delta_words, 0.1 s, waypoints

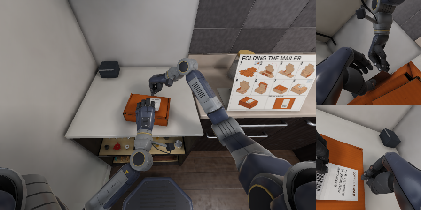R -22 458 454, -19 98 -6, -86 -14 49, 0, tips 14 53 118, 24 50 126, 3 49 125, -12 50 121, -28 53 109. L -35 437 341, -1 49 87, -6 87 -49, 23, tips 15 -28 124, 22 -66 126, 4 -65 125, -13 -66 122, -27 -67 110. Base. Camera 554, 0 78 63, 100 0 0

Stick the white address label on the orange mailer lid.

R up 4 near 14 ccw 1t499491504i500501500m500501500r500500500 L down 2 away 1 tipaway 0 close 1t500500500i500499500m500499501r500500500l500500500 B501500500
